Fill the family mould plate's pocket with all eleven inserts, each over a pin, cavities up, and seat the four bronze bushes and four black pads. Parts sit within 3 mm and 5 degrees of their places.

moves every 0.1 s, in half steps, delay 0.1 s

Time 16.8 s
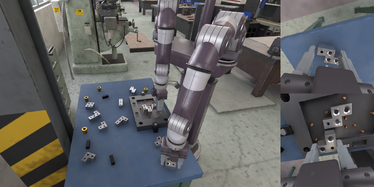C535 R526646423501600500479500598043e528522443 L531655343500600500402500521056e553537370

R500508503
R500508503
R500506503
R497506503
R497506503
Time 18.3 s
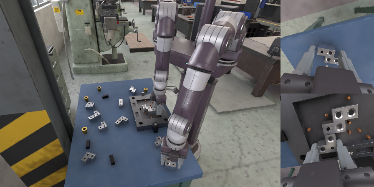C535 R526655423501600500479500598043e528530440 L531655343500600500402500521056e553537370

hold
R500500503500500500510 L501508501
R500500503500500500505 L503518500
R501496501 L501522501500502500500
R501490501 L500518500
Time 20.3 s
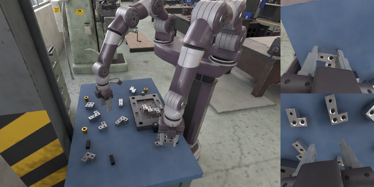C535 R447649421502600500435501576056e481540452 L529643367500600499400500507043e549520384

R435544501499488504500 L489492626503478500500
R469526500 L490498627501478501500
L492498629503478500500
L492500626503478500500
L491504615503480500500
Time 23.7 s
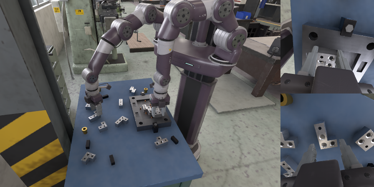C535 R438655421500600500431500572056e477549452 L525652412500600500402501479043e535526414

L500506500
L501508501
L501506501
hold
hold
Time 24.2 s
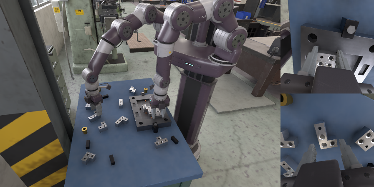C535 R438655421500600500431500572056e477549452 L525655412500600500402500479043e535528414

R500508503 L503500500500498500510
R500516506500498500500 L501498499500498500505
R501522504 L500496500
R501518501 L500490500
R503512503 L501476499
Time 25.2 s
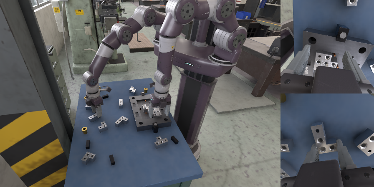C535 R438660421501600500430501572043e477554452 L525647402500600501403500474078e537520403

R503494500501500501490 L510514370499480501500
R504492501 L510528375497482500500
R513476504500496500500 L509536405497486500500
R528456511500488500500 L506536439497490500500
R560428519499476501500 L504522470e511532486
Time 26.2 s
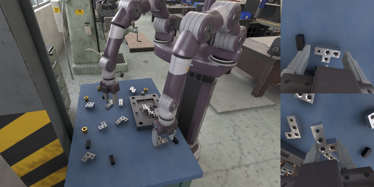C535 R465643430499600499408499539043e492523455 L527655371500600500409500458078e544531384

R625496544501448499500
R628498544501446499500
R624500542501448499500
R615504540501452499500e559492496
R587514531500464497500
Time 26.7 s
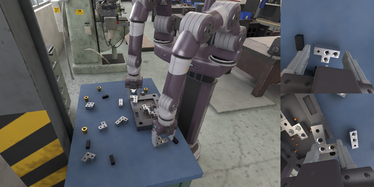C535 R497643441499600500400499493043e508517454 L527655371500600500409500458078e544531384

R557522522500476497500
R527516512
R510504504500496500500
Re510504515
R501496501
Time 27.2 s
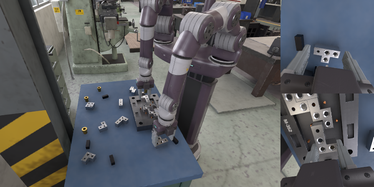C535 R507647444500600500402500478043e512520453 L527655371500600500409500458078e544531385

Re504502510 Le499500499
hold
hold
hold
R504502501
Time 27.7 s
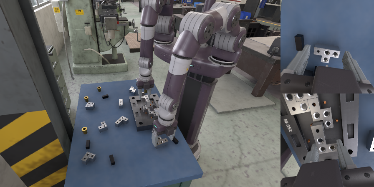C535 R507647444500600500402500478043e512520454 L527655371500600500409500458078e544531384

R504506501
R503508503
R501506501
R501506501
R500506500
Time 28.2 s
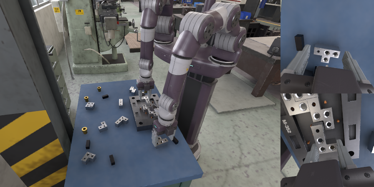C535 R507649444500600501402500478043e512523453 L527655371500600500409500458078e544531384

R500506500
R500508500
R500508500
R500506500
R501504499
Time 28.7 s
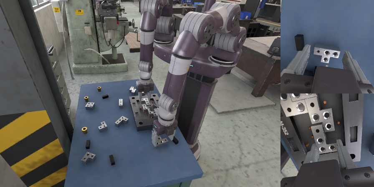C535 R507652444500600501402500478043e511525452 L527655371500600500409500458078e544531384

R501506501
R501508501
R501508501
R501506501
hold
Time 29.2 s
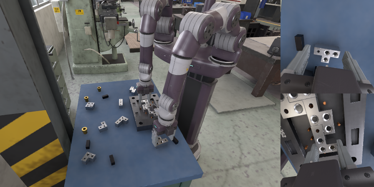C535 R507655444500600500402500478043e511528451 L527655371500600500409500458078e544531384

hold
R501500501
R501502501500500500510
R501500501500500500505 L500506503
L499516501
R500494500e504498513 L499520501e496514496
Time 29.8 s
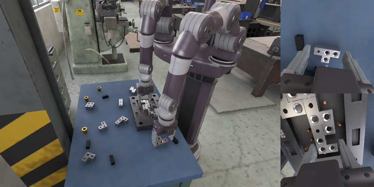C535 R507655444500600501402500478048e511528451 L527656371500600500409500458078e544533384

R501492501e504498510 L500520503e494522497
R500480503e507486521 L500514503e496512499
R497464506500502500508e507472524 L500506503500500500460e499506499
R482458519500504500500e493464533 L501498501500500500460e500502500
R459460536500506500500 L501496501500500500460
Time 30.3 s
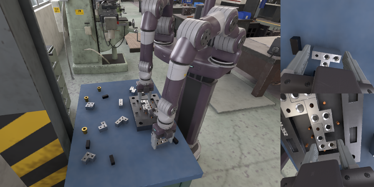C535 R506650444500600500402500479056e512523457 L526660371500600500409500458065e543536384

R433472557500510500500 L501496501500500500490
R412488573500514500500 L499496501500500500490
R401498585501516501500 L499496501500500500490
R398500588501516501500
R398500588501516501500 L501480504500502500500
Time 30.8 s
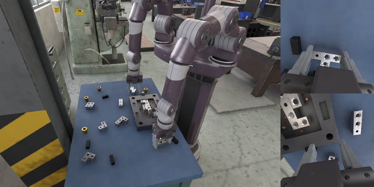C535 R486645461501600500401501490056e496520472 L526660371500600500409500458065e543536384

R398498588501516501500 L501458507500506500500
R401498590503516503500 L489432528499522501500
R399498589503516503500 L477412558500544500500
R401500587503516503500 L464424591500568500500
R403500585503516503500 L455456612500586500500
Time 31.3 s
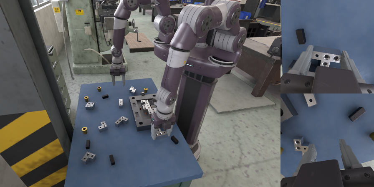C535 R460645482501600499400501504056e482523490 L523645379499600499402499480065e542520394

R423500567503512503500 L449484624500596500500
R448498544503508503500e485518527 L448494625500598503500e475498551
R473498524 L451496625500598503500e467502591
R493498510501502501500 L452496624499598504500e474502595
L451496625497596506500e480508592
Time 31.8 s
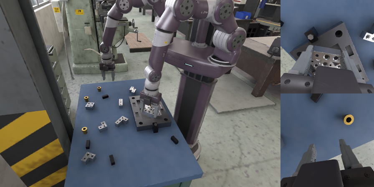C535 R445645495500600500401500512056e478526497 L509642411498600499421499562065e533519418

R503498500 L451500622497594506500
L460508601499576504500
L473518571501554504500
L486518537501530504500
L496508513
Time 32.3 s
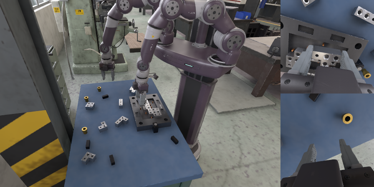C535 R445645495500600500401500512056e478526496 L499645436494600500476498597065e530524434

hold
L504496501
hold
L504500501500502500500
L504504501
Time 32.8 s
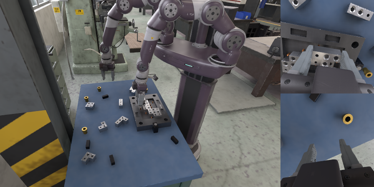C535 R445645495500600500401500512056e478526497 L499646437493600501478498598065e530524434

L507506501
L506504500
hold
L503498497
L504498496
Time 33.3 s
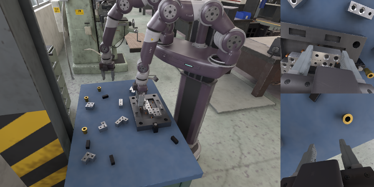C535 R445645495500600500401500512056e478526496 L499648437493600501479498598065e529525434

L504500496
L503500497499500499500
L501500499500500494500
L501502501500500492500
L501504501499500493500
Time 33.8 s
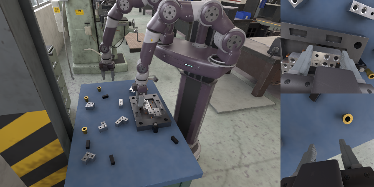C535 R445645495500600500401500512056e478526496 L499648436495600501479498598065e528527434

L504506501499500496500
L503506503500502497500
L504508501500500497500
L504506501500500497500
L503506500
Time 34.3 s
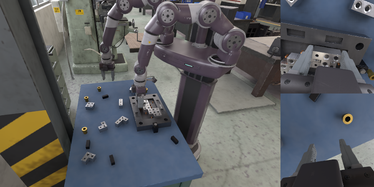C535 R445645495500600500401500512056e478526496 L500651437499600500479500598065e527530434

L501508501
L503508500
L503506500
L503506500
L503504500
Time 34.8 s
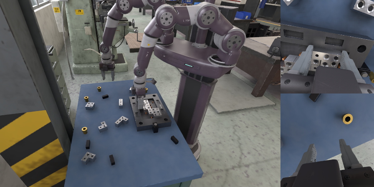C535 R445645495500600500401500512056e478526496 L500654437500600500479500598065e526532434

hold
L503498500
hold
L503500500500500500510
L503500500500500500505
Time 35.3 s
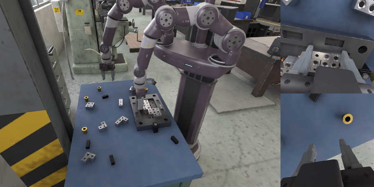C535 R445645495500600500401500512056e478526496 L500655437500600500479500598075e526533434

L501498501
L501494501
L503492500
L500480500
L496462501500500500508
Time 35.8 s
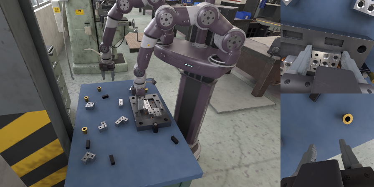C535 R445645495500600500401500512056e478526496 L499653437500600500479500598070e527531434

L469458512500504500500
L435472523500508500500
L401494535500512500500
L382514541500512500500
L394530537501512501500
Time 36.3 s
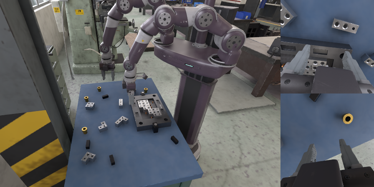C535 R445645495500600500401500512056e478526496 L480649444501600500487500599078e523537438

L425540525500508503500
L461532515500504503500
L486514506
hold
hold
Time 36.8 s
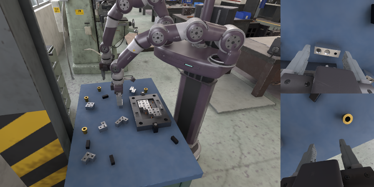C535 R445645495500600500401500512056e478526496 L469655447501600500491500600078e521552440

hold
hold
L503508500
L503520503500502500500
L503524503
L504520501
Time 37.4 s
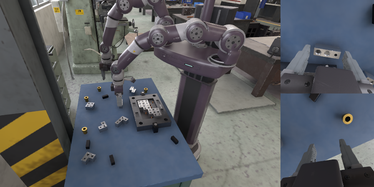C535 R445645495500600500401500512056e478526496 L469658448501600500491500600078e521555440

L503512500
L503504500500500503460
L503498500500500503460
L503496500500500500460
L503496500500500500490
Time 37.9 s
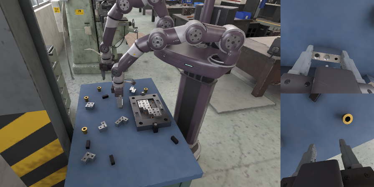C535 R445645495500600500401500512056e478526496 L469660448500600500491500600065e521557440

L501494499500500500490
L501494499500500500490
L503492500500502500500
L510478501501508501500
L520456503501520501500
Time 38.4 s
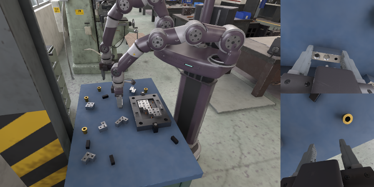C535 R445645495500600500401500512056e478526496 L469660448500600500493500600065e521554440

L540432502500544500500
L558418504499566499500
L571434505499580499500
L578462506499588499500
L579484505497592497500
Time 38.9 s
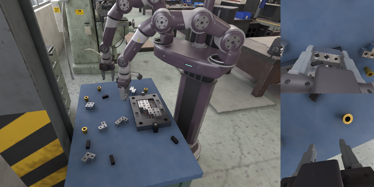C535 R445645495500600500401500512056e478526496 L482644449499600500543500590065e526531441

L576494505499592499500
L575498506500588497500
L572500506500582497500
L555510504499562499500
L538518501499540499500
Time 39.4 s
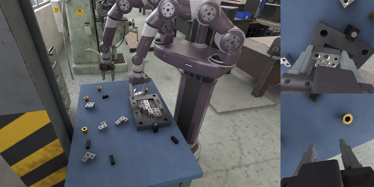C535 R445645495500600500401500512056e478526496 L500644450500600500594500533065e531524443

L520514500500520500500
L507502501500506500500
L503496500
hold
hold
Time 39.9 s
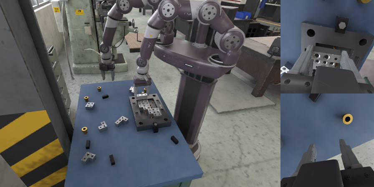C535 R445645495500600500401500512056e478526496 L503647450500600500598500521065e530525444

hold
hold
L504498499
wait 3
L501498501
L503502503500502500500
L504506501
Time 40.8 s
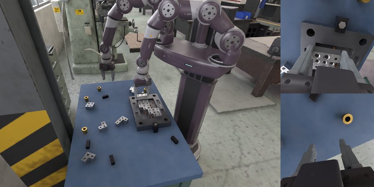C535 R445645495500600500401500512056e478526496 L503647450500600500598500521065e530525444

L504506501
L503506500
L501506499
L503508497
L506508497
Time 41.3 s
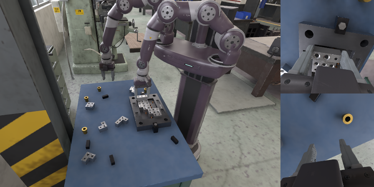C535 R445645495500600500401500512056e478526496 L504650450500600500598500520065e530528444

L504508499
L503506500
L501506499
L501508499
L503508500
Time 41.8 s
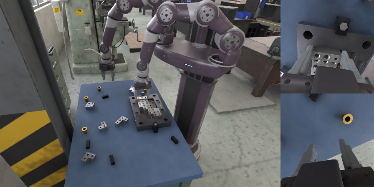C535 R445645495500600500401500512056e478526496 L504653450500600500598500520065e529530444

L503510500
L503508500
L503504500
hold
hold
L503500500500500500510
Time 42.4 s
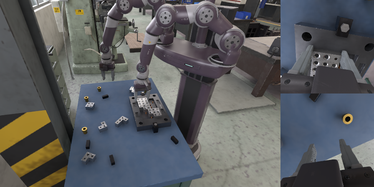C535 R445645495500600500401500512056e478526496 L504655450500600500598500520065e528532444

L503498500500500500505
L503494500
R500498497 L501490499
R496498484 L501474496
R490496465 L497458489500506500486
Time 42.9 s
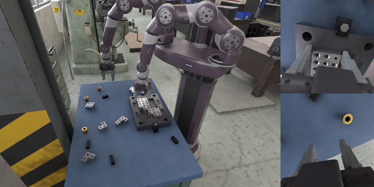C535 R444645494500600500401500512056e478527496 L504654450500600500598500520070e529530444

R478496434 L478460462500522500500
R466496406 L458474431500540500500
R460498389 L439488402500556500500
R458498383 L431498385500564500500
R456500382 L426512381499568501500
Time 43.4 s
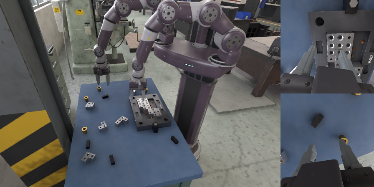C535 R436645473500600501401500512056e475531481 L493647434500600501599500488056e527529430

R458502383 L431524388499566501500
R459518387 L448534413497550503500
R463536394 L465538441497534503500
R474544421 L484526470
R484538451 L496510490499506501500
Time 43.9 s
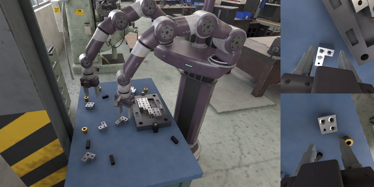C535 R425651444501600501401500512056e471548466 L479654411501600501584500446056e523544417

R493520476
hold
hold
hold
L501508501
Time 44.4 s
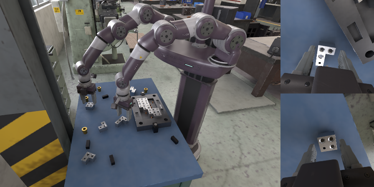C535 R424655440500600500401500512056e470552465 L479655411500600500583500445056e523544417

L500518503
L501522501
L501518501
L503512500
L503504500500500503460
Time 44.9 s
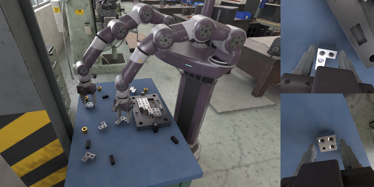C535 R423655440500600500401500512056e470552465 L478660411501600500583500445056e523549418

L503498500500500503460
L503496500500500500460
L503496500500500500490
L503496500500500500490
L503496500500500500490
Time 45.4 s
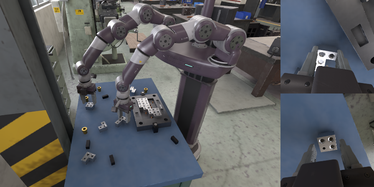C535 R423655440500600500401500512056e470552465 L478660411500600500583500445043e523548418

L503492500500498500500
L507472501500490500500
L513448501500476500500
L521426501500448500500
L533416501500422500500
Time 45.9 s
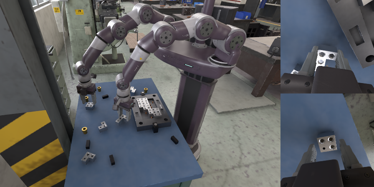C535 R423655440500600500401500512056e470552465 L480654411500600500590500456043e524539418

L538438501500408500500
L541470501500402500500
L542492502501400499500
L541494501500400500500
L541496501500402500500
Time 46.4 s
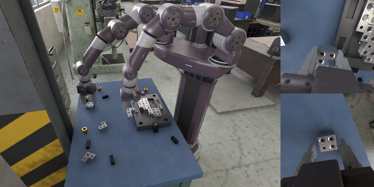C535 R423655440500600500401500512056e470552465 L490644412500600500592500539043e528527418

L542496502500402500500
L541496501500402500500
L541496501500402500500
L540498502500402500500
L540500502501408499500
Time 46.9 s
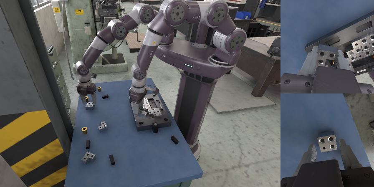C535 R424655440500600500401500512056e470552465 L500643412500600500526500596043e531523417

L531508502501428499500
L521516501500452500500
L511514500500476500500
hold
L503496500
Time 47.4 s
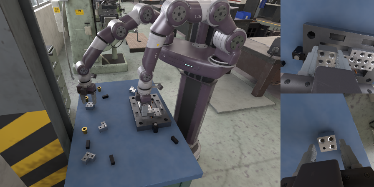C535 R423655440500600500401500512056e470552465 L505647412500600500478500598043e532525417

hold
hold
hold
L503498500
L506502500
L506504500
